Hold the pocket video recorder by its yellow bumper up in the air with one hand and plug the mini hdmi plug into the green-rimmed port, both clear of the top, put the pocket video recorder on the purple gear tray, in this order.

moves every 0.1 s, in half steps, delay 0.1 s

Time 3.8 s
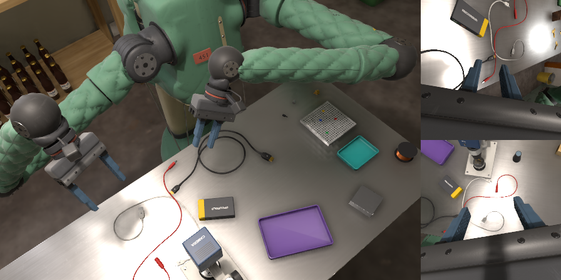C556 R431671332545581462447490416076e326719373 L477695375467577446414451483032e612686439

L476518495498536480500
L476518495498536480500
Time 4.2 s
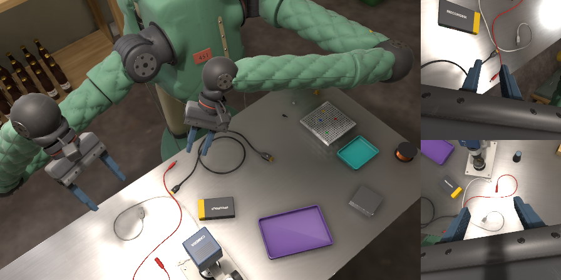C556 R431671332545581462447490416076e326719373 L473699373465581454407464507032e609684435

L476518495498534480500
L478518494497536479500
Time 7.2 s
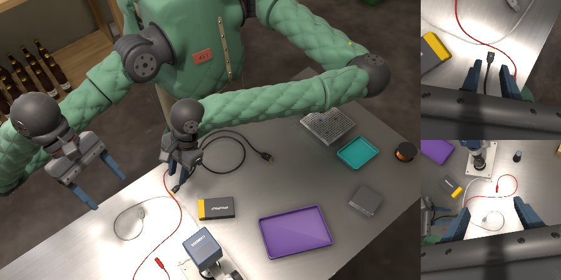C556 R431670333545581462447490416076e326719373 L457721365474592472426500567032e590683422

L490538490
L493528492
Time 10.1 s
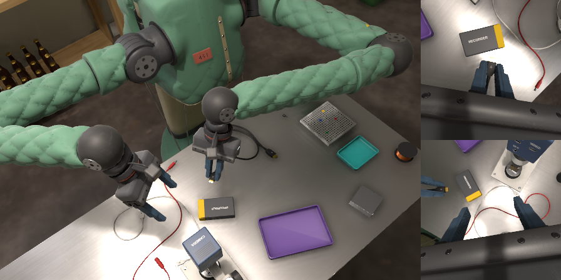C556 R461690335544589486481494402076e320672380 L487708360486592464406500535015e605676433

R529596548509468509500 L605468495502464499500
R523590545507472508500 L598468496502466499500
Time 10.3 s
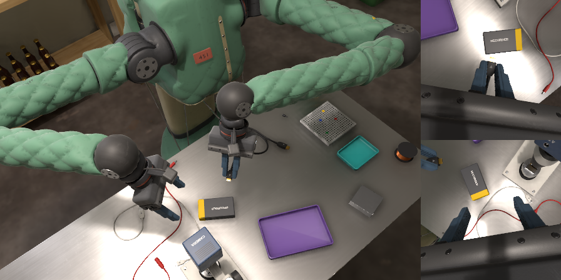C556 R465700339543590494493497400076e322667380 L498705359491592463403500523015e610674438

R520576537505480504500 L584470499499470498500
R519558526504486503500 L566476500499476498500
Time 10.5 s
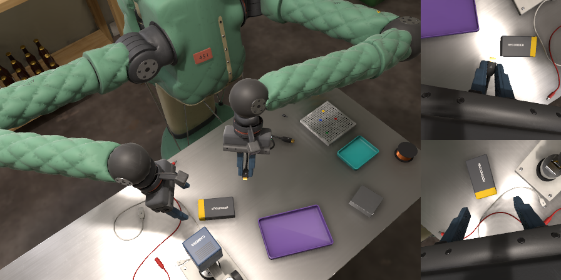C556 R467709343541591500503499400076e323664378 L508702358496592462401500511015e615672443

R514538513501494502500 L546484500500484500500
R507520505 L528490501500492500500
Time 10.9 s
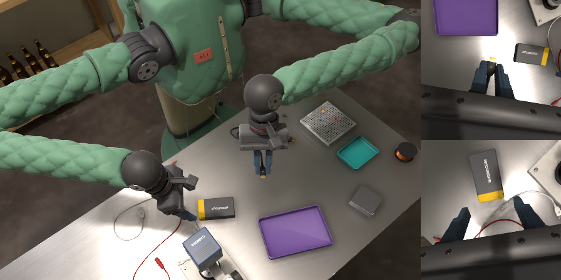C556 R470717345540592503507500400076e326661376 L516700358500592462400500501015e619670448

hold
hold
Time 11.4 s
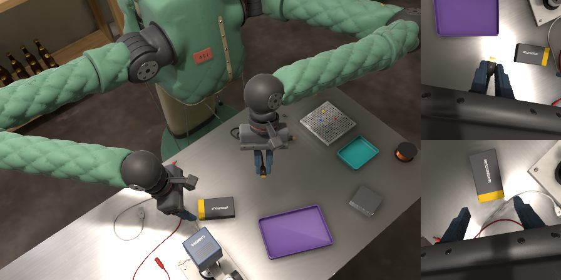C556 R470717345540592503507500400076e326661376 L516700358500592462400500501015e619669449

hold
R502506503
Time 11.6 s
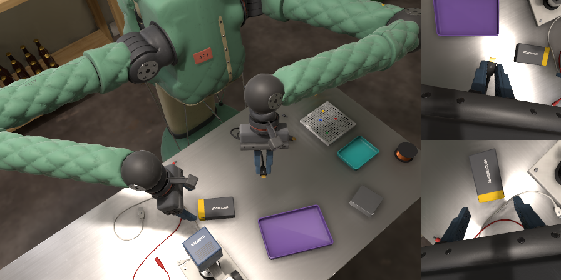C556 R470717345540592503507500400076e326661376 L516700358500592462400500501015e619670449

R506518503
R511532503
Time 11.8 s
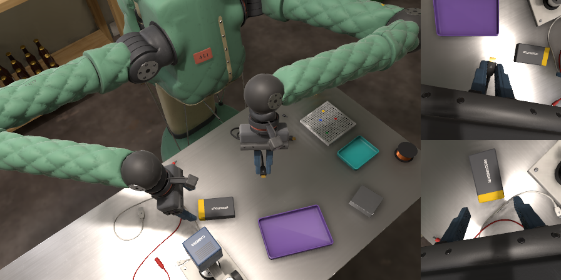C556 R470718345540592503507500400076e326661376 L516700358500592462400500501015e619670449

R515542503
R518542504
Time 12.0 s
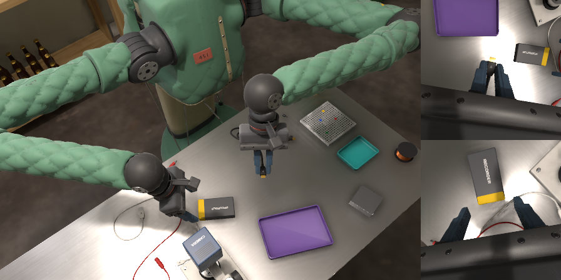C556 R471721345540592503507500400076e328660375 L516700358500592462400500501015e619669449

R516536505
R512526505
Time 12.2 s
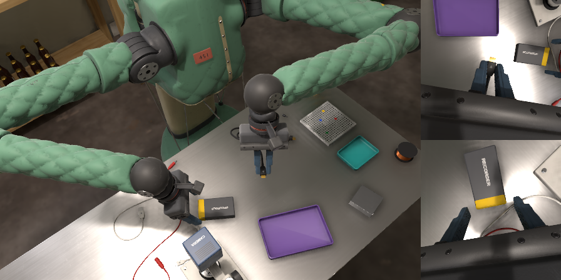C556 R473726345540592503506500400076e330658374 L516700358500592462400500501015e619669449

R506516503
hold
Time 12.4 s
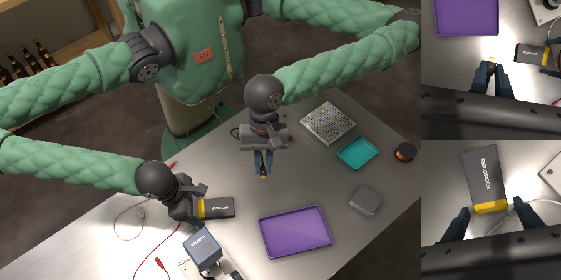C556 R474729346539592503507500400076e332656373 L516700358500592462400500501015e619669449

hold
R500496504
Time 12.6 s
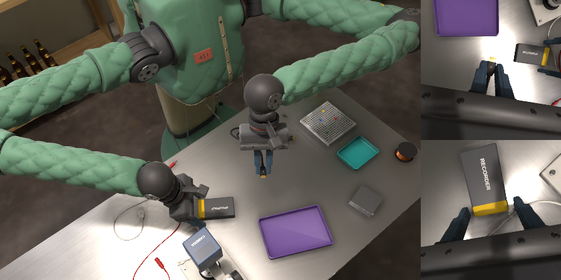C556 R475730345540592503507500400076e332656372 L516700358500592462400500501015e619669449

R500496504500500500460
R499496503500500500460
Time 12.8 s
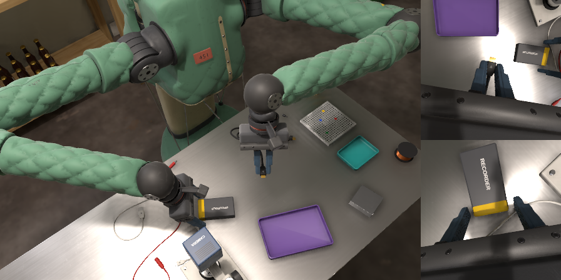C556 R475730346540592503507500400076e332656372 L516700358500592462400500501015e619669449

R499496503500500500460
R499498503500500500460
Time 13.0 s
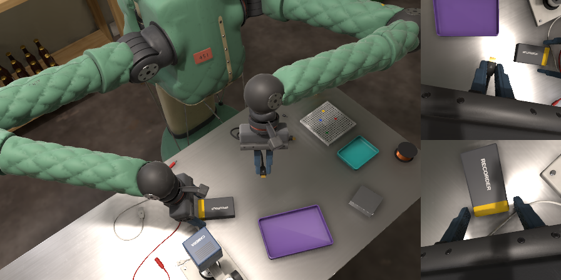C556 R475730346540592503507500400073e332656372 L516700358500592462400500501015e619669449

R499498503500500500460
R499498503500500500490
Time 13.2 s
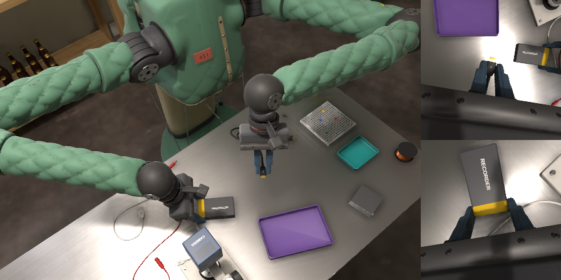C556 R475730346540592503507500400056e332656372 L516700358500592462400500501015e619669449

R499498503500500500490
R499498503500500500490
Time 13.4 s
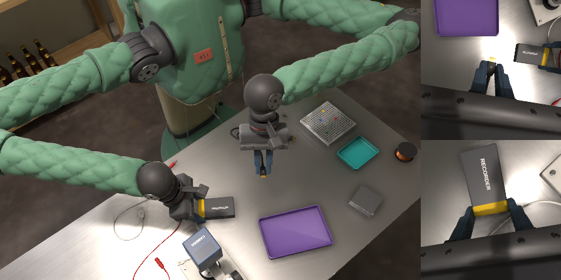C556 R475730346540592503507500400056e332656372 L516700358500592462400500501015e619669449

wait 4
R501486502
R501474502
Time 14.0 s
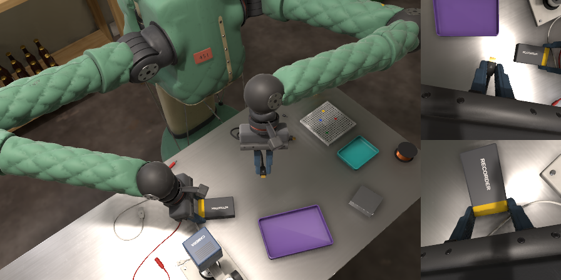C556 R475730346540592503507500400056e332656372 L516700358500592462400500501015e619669449

R506456503 L501496502500498500500
R513442502
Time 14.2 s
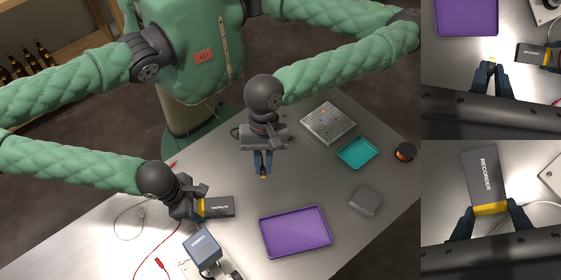C556 R475727345540592503507500400056e332655373 L516700358500592462400500501015e619669449

R530428500500502500500
R545422498500504500500
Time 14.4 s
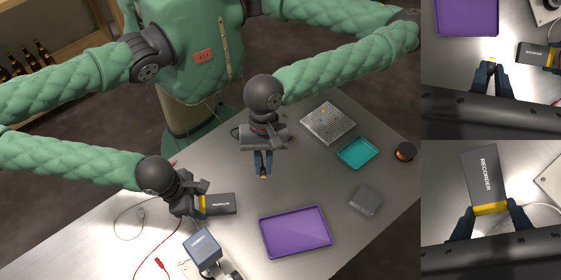C556 R476721345540592503506500400056e333652373 L516700358500592462400500500015e619669448

R564424496500506500500
R575432495499508498500
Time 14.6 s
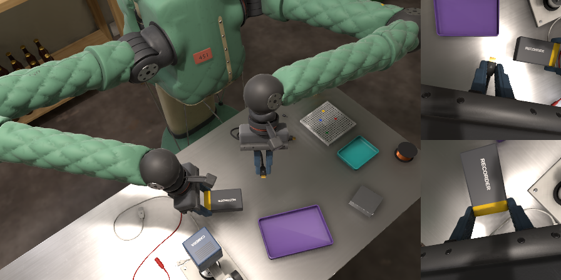C556 R482714345539592502505500400056e338644373 L516700358500592462400500500015e619669449

R574440493499506498500
R562452496499506498500
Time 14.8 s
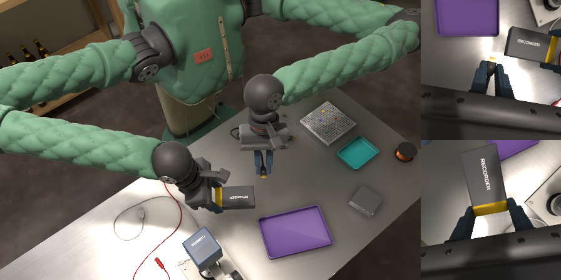C556 R490707344539592501502500400056e345634372 L516700358500592462400500500015e619669448

R545464498
R530474500
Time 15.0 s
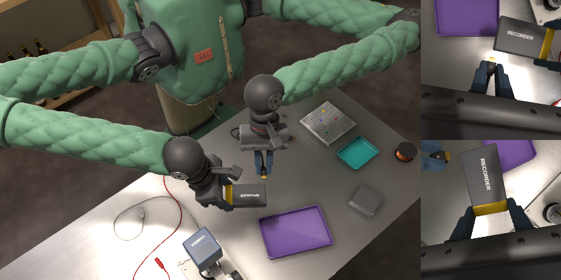C556 R496703343539592500500500400056e352627371 L516700358500592462400500500015e619669448

R514484501
hold
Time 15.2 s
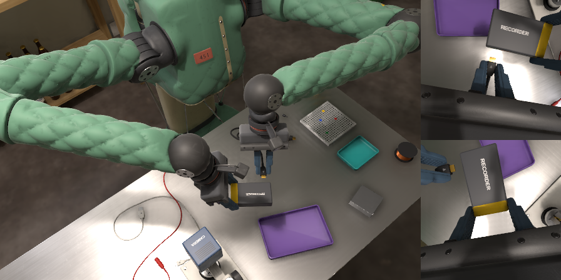C556 R498701343540592500500500400056e355624371 L516700358500592462400500500015e619669448

hold
hold
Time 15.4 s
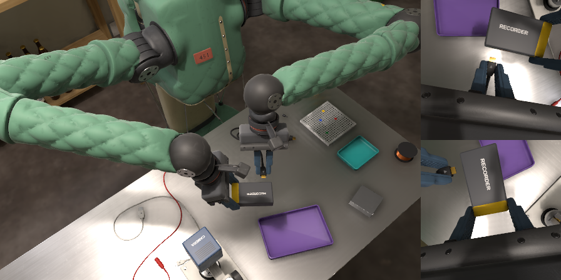C556 R499701343540592500500500400056e356624371 L516700358500592462400500500015e619669448

L502498499
L505498493498500501500
Re508508489 L505498488
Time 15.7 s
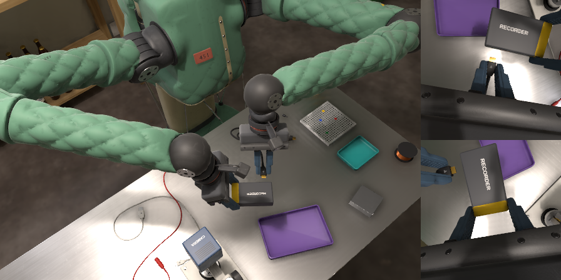C556 R499701343540592500500500400056e356624371 L516700358500592462400500500015e619669448

R502498503 L506498490
hold
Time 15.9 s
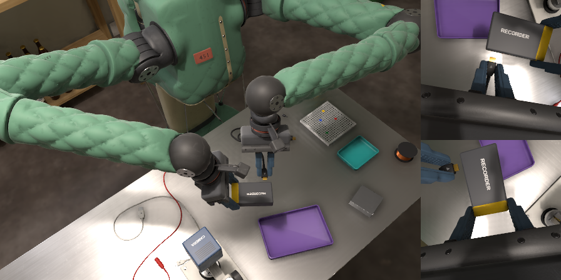C556 R499701343540592500500500400056e356624371 L517700356500592461400500500015e619670448

L502496499
hold
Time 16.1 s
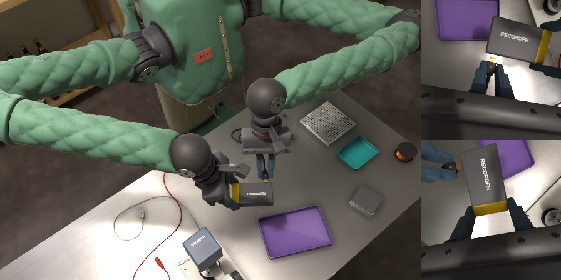C556 R499701343540592500500500400056e356624370 L517700355500592461400500500015e619670448

R499494503 L499496503
hold
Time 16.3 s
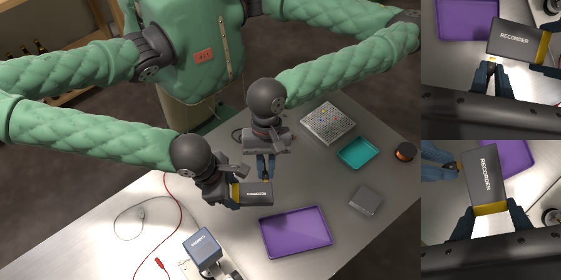C556 R499701343540592500500500400056e356624370 L517700355500592461400500500015e619670448

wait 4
L500496500498500501500
L501496497
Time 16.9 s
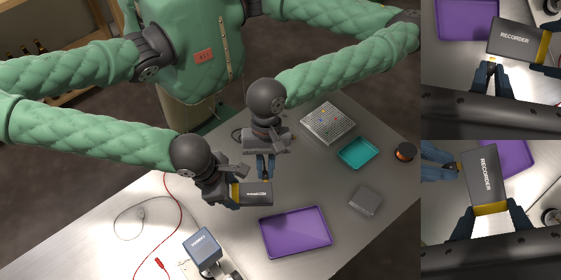C556 R499701343540592500500500400056e356624371 L517700355500592461400500500015e619670448

L502498495498500501500
L502498492498502501500
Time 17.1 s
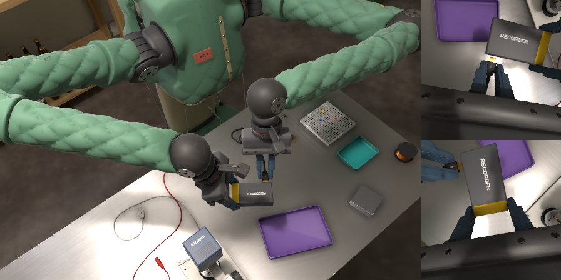C556 R499701343540592500500500400056e356624371 L517700354499592461400500500015e619670448

L500498488
L500498488500504500500
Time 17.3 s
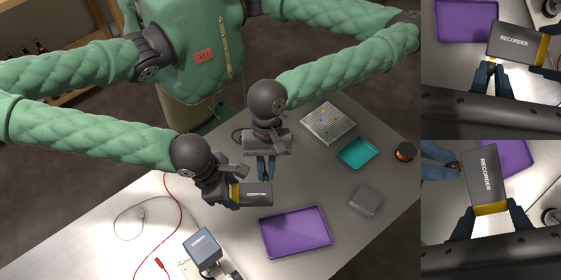C556 R499701343540592500499500400056e356624371 L517700353499592460400499501015e619670448

L499496487503504501500
R501496511502496499500 L499496487504504500500
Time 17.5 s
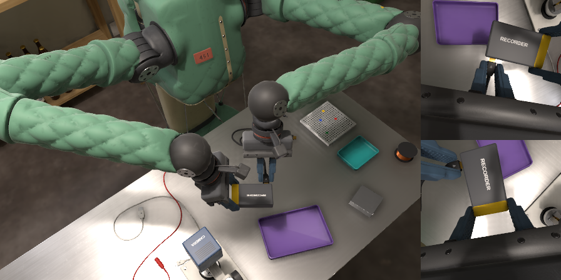C556 R499701342540592498498499400056e356623371 L518700352499592461400499502015e618670447

R501496511 L500498488504504500500
L500498491498502501500
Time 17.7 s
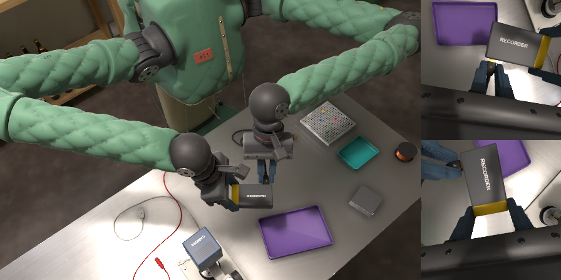C556 R498701342540592498496499400056e356623371 L518700351498593463400499503015e617670446

L501500493485500502500
L501500493475500500500
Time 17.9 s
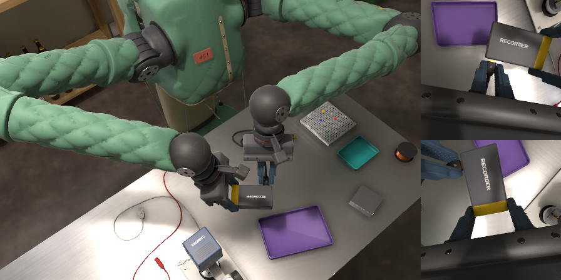C556 R498701342539592497495499400056e356622371 L518700351498594465400499504015e617670446

L501500493479502500500
hold
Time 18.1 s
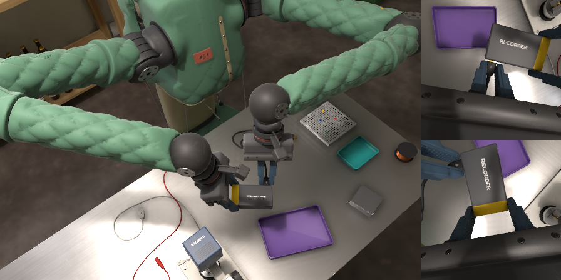C556 R498701342539592498496499400056e356622371 L518700350498591458400500504015e619671447

L498498492501500502500
L500498491507500501500
